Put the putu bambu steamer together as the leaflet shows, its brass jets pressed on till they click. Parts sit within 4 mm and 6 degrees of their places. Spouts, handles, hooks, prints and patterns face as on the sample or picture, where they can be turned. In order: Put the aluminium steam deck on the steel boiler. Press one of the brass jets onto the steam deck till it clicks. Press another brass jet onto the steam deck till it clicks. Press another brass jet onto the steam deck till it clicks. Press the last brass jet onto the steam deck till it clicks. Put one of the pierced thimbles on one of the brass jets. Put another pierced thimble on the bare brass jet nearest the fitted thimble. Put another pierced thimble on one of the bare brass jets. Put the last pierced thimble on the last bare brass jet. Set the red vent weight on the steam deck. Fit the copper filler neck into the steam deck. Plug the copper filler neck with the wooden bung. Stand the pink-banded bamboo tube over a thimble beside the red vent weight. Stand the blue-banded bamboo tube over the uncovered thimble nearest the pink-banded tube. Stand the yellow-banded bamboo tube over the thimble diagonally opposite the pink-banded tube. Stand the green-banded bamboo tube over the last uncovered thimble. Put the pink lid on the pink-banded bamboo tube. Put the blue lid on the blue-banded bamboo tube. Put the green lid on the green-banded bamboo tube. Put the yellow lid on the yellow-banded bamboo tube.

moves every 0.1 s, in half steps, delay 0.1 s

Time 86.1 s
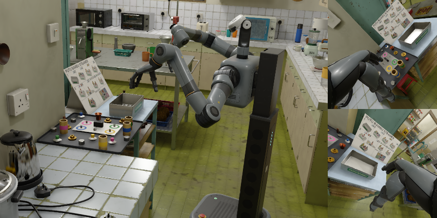C519 R506627796500600500412500548096t517487622i529606624m506607625r482607621e580591857 L483628693500600500588500452096t517513622i529394623m506393625r482393621e556644647

hold
R500496500 L500496500
R500488500e500488500 L500488500e500488500
R500476500e500476500 L500476500e502476501
R502464501e500464500 L502464501e502464501
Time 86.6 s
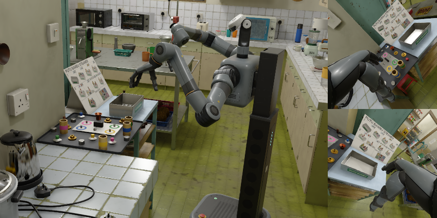C519 R506625796500600500412500548096t517487622i529606624m506607625r482607621e580590857 L483626693500600500588500452096t517513622i529394623m506393625r482393621e555643647

R502456501e500458500 L502456501e500458500
R502448501e501452498 L502448501e496452500
R500450500e501454498 L500450500e496452500
R500456500e500458500 L500456500e498456499
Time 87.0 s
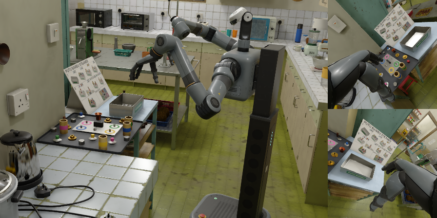C519 R506615796500600500412500548096t517487622i529606624m506607625r482607621e580581857 L483616693500600500588500452096t517513622i529394623m506393625r482393621e555634647

R500458500e500460500 L500458500e500458500
R500458500e500458500 L500458500e500460500
R500458500e500458500 L500458500e500458500
R500458500e500458500 L500458500e500458500
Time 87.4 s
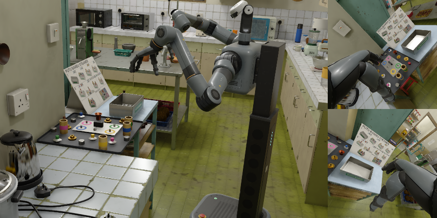C519 R506606796500600500412500548096t517487622i529606624m506607625r482607621e580572857 L483606693500600500588500452096t517513622i529394623m506393625r482393621e555624647

R500458500e500458500 L500458500e500458500
R500460500e500458500 L500458500e500460500
R500460500e500460500 L502460501e500460500
R502462501e500462500 L502462501e502462501
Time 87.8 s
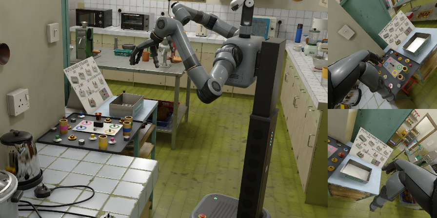C519 R506597796500600500412500548096t517487622i529606624m506607625r482607621e580562857 L483597693500600500588500452096t517513622i529394623m506393625r482393621e555615647

R502458501e500458500 L500458500e500460500
R500458500e500458500 L500460500e500458500
R500460500e500460500 L500462500e503460499
R500464500e500462500 L500464500e502462501
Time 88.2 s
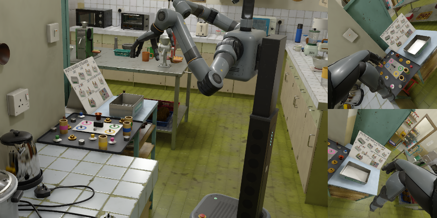C519 R506588796500600500412500548096t517487622i529606624m506607625r482607621e580553857 L483589693500600500588500452096t517513622i529394623m506393625r482393621e555606647

R500470500e499464502 L500470500e504466500
R500482500e499476502 L502480501e506476501
hold
hold
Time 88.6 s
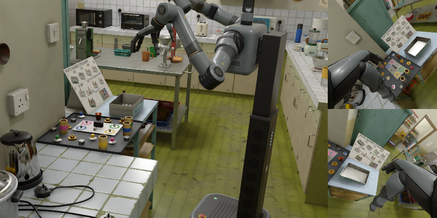C519 R506582796500600500412500548096t517487622i529606624m506607625r482607621e580546857 L483583693500600500588500452096t517513622i529394623m506393625r482393621e556599647

hold
hold
L500498500
hold
R503498499498500499500
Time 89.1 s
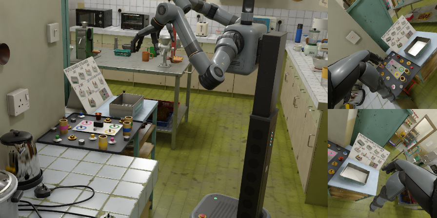C519 R506582796500600500412500548096t517487622i529606624m506607625r482607621e580546857 L483583693500600500588500452096t517513622i529394623m506393625r482393621e556599647

R504502495494502499500
R506506492488502497500
R510506487480504496500
R514506482475506493500e508512512
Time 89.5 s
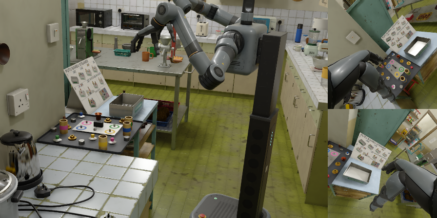C519 R507583794501600493413504549096t517487622i529606624m506607625r482607621e580547858 L483583693500600500588500452096t517513622i529394623m506393625r482393621e556599647

R518508479468508493500e510514513
R520506474463510490500e512522518
R522502468457512488500e510528517
R522496468452514486500e513534521
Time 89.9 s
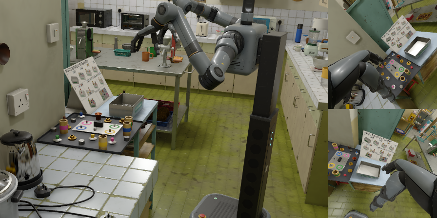C519 R511584788506595468417523551096t517487622i529606623m506607625r482607621e582551861 L483583693500600500588500452096t517513622i529394623m506393625r482393621e556599647

R525490467444516483500e518534523
R527482468440520478500e522536525
R528472471437524475500e524544526
R526460474432528471500e525548524
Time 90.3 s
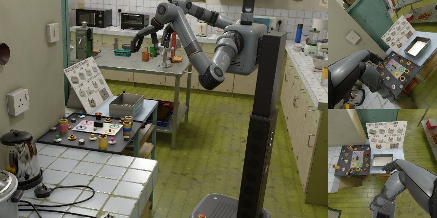C519 R517581780511572431430555545096t517487622i529606623m506607625r482607621e585558865 L483583693500600500588500452096t517513622i529394623m506393625r482393621e556599647

R522448483427532467500e531546524
R518438495423534460500e539548526
R514428508420534457500e542550524
R506420527418536452500e546546524
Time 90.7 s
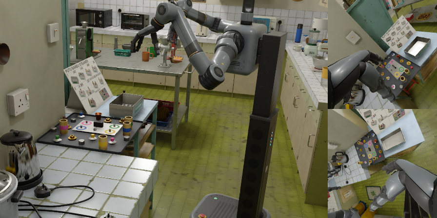C519 R521567776503522402458589518096t517487622i529606623m506607625r482607621e592568871 L483583693500600500588500452096t517513622i529394623m506393625r482393621e556599647

R498416545417536445500e550548521
R494418565413536439500e551550518
R487420586410534435500e558548516
R482430608408532430500e562548513
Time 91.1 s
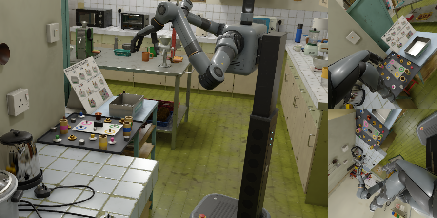C519 R520547788473465410498593464096t517487622i529606623m506607625r482607621e602578876 L483583693500600500588500452096t517513622i529394623m506393625r482393621e555599647

R478442628405528427500e565544511
R476458642403524426500e569542508
R477476655401522422500e570538504
R482498662396516423500e574534501
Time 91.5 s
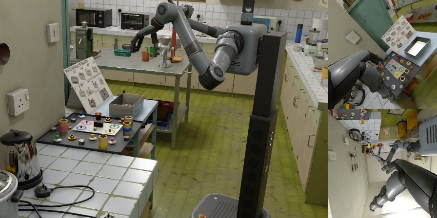C519 R513534818430445455526539412096t517487622i529606623m506607625r482607621e616587878 L483583693500600500588500452096t517513622i529394623m506393625r482393621e556599647

R496510657395506424500e574526499
R513510643395494431500e569518497
R524510626392486436500e568512494
R531518616389480439500e569508492
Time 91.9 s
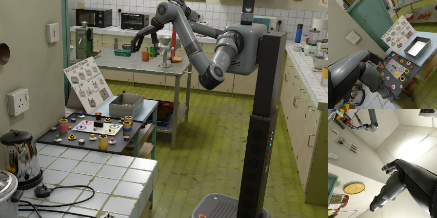C519 R512537851404473488524452416096t517487622i529606623m506607625r482607621e632591879 L483583693500600500588500452096t517513622i529394623m506393625r482393621e556599647

R534524608388476445500e567502492
R533528599388474452500e563498490
R522530586398480454500e552496490
R501534568421494451500e534496493
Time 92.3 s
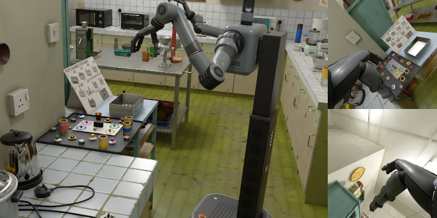C519 R519543874402503478501401484096t517487622i529606623m506607625r482607621e647591877 L483583693500600500588500452096t517513622i529394623m506393625r482393621e556599647

R487538551440504446500e521494496
R484544537450506444500
R484548522471510446500
R487548514494512449500e493502501
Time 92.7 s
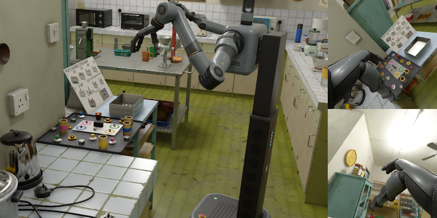C519 R516553884409531472462412527096t517487622i529606623m506607625r482607621e652588876 L483583693500600500588500452096t517513622i529394623m506393625r482393621e556599647

R494546513506512450500e488500503
R502546512510510452500e489496504
R509544508509510454500e489494504
R518540508509510454500e489492504
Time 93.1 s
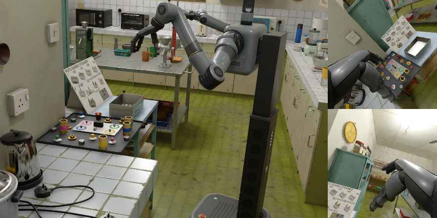C519 R516565887424562480435430529096t517487622i529606623m506607625r482607621e650588877 L483583693500600500588500452096t517513622i529394623m506393625r482393621e556599647

R525538507508508456500e489494504
R530536506507506457500e492496503
R534532506508506460500e492492503
R539528506508504462500e492492503
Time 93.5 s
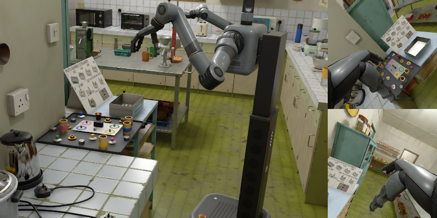C519 R522574888447584489417452529096t517487622i529606623m506607625r482607621e648587878 L483583693500600500588500452096t517513622i529394623m506393625r482393621e556599647

R540524504507504464500e492494503
R540520502506504466500e492494503
R540516502505504469500e492494503
R540512502504502471500e492494503
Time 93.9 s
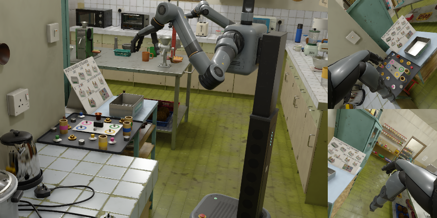C519 R532580889471596495408474530096t517487622i529606623m506607625r482607621e647586878 L483583693500600500588500452096t517513622i529394623m506393625r482393621e556599647

R536510502505502474500e492492503
R534508502503502477500e495494502
R532506501502502479500e493498501
R528504501503500482500e493498501
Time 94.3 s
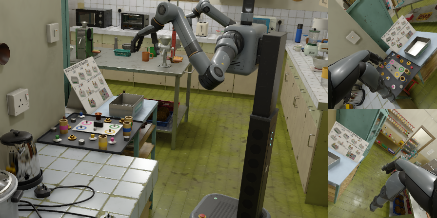C519 R540582890489599498406490532096t517487622i529606623m506607625r482607621e646585879 L483583693500600500588500452096t517513622i529394623m506393625r482393621e556599647

R522502501504500486500e497496501
R518502499502500490500e497496501
R513500499501502492500e497498501
R508500501
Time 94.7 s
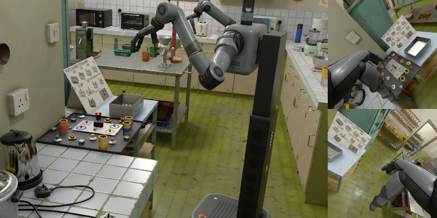C519 R545583890498600500405498532096t517487622i529606623m506607625r482607621e645585879 L483583693500600500588500452096t517513622i529394623m506393625r482393621e556599647

R502500501499500497500
hold
R500500500
hold
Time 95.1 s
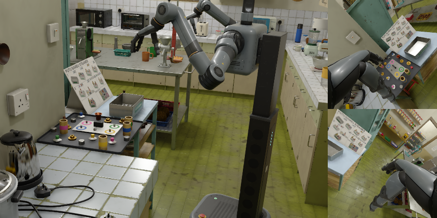C519 R546583890500600500405500532096t517487622i529606623m506607625r482607621e644584879 L483583693500600500588500452096t517513622i529394623m506393625r482393621e556599647

hold
B500500502
B500500506
B500500513
B500500520
B500500526
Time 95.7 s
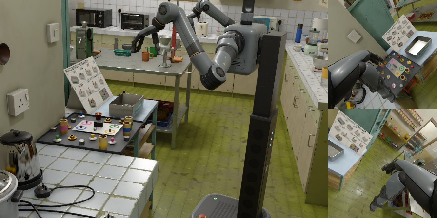C519 R543583889500600500405500530096t517487622i529606623m506607625r482607621e643584879 L485583690500600499589500454096t517513622i529394623m506393625r482393621e557599646

L500500496 B500500531
R499500497 B500500536
B500500541
B500500546
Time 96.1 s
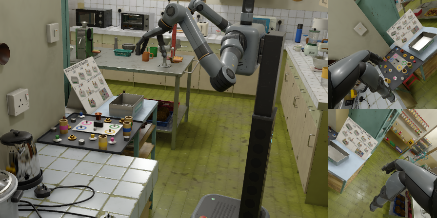C519 R529583880500600500402500521096t517487622i529606623m506607625r482607621e631584881 L491583676500600500593500463096t517513622i529394623m506393625r482393621e567599640

R499498497 B500500550
B500500555
L501500498 B500500560
B500500565
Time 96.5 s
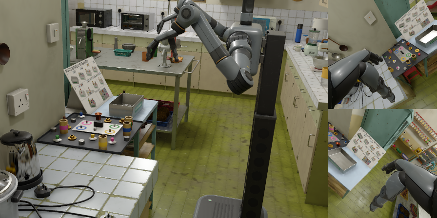C519 R510583863500600500400500505096t517487622i529606623m506607625r482607621e611584880 L505583656500600500598500478096t517513622i529394623m506393625r482393621e584599633

L503500499 B500500568
R500500500 B500500571
R500500500 B500500575
L501500498 B500500578
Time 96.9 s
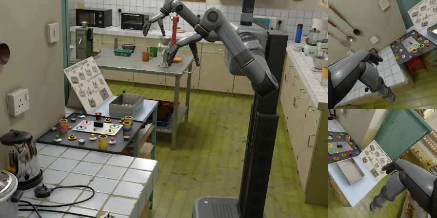C519 R489583837500600500401500484096t517487622i529606623m506607625r482607621e585584875 L527583633500600500600500499096t517513622i529394623m506393625r482393621e609599628

B500500580
B500500583
B500500584
L502500501 B500500585
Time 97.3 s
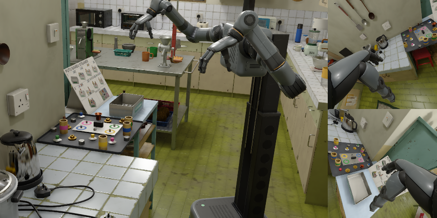C519 R472583802500600500408500461096t517487622i529606623m506607625r482607621e556584862 L558583613500600500597500523096t517513622i529394623m506393625r482393621e638599628

B500500586
B500500587
B500500586
B500500586
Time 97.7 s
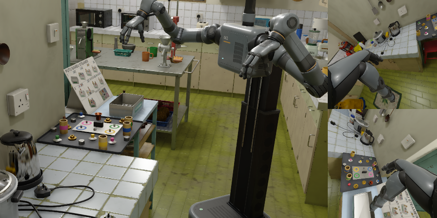C519 R464583761500600500421500438096t517487622i529606623m506607625r482607621e530584841 L595583601500600500588500547096t517513622i529394623m506393625r482393621e669599636

B500500586
B500500584
B500500582
B500500581
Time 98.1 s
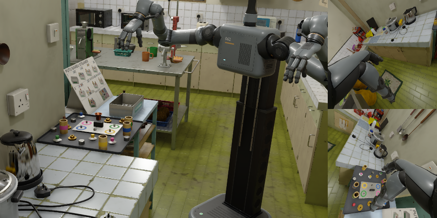C519 R466583721500600500439500420096t517487622i529606623m506607625r482607621e509584814 L634583599500600500573500568096t517513622i529394623m506393625r482393621e697599651

B500500578
B500500575
B500500572
B500500568
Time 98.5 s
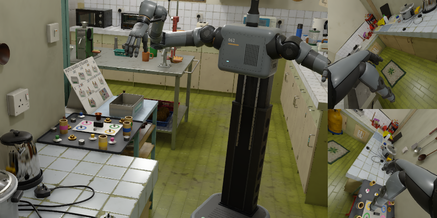C519 R477583685500600500460500409096t517487622i529606623m506607625r482607621e498584785 L669583606500600500555500583096t517513622i529394623m506393625r482393621e718599671

B500500565
B500500560
B500500556
L498500499 B500500551
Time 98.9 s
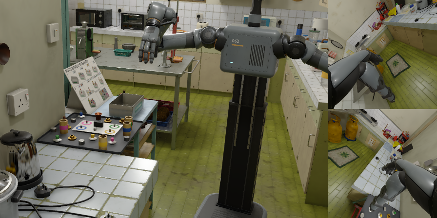C519 R492583658500600500478500402096t517487622i529606623m506607625r482607621e493584760 L696583617500600500539500592096t517513622i529394623m506393625r482393621e732599691

R499500502 B500500546
B500500540
L497498501 B500500535
B500500530
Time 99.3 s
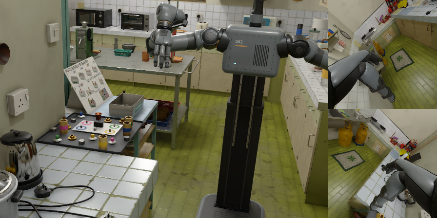C519 R506583641500600500491500400096t517487622i529606623m506607625r482607621e493584741 L713583628500600500526500597096t517513622i529394623m506393625r482393621e739599708

R497500501 B500500524
B500500519
L498500499 B500500513
R499500502 B500500507
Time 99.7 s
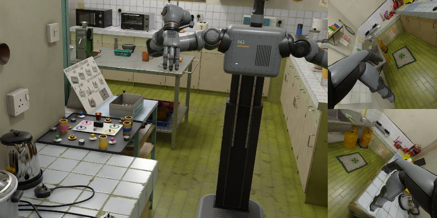C519 R514583633500600500498500400096t517487622i529606623m506607625r482607621e494584731 L721583634500600500519500598096t517513622i529394623m506393625r482393621e742599717

L498500499 B501500500
B506500492
R498500499 B512500482
B519500471
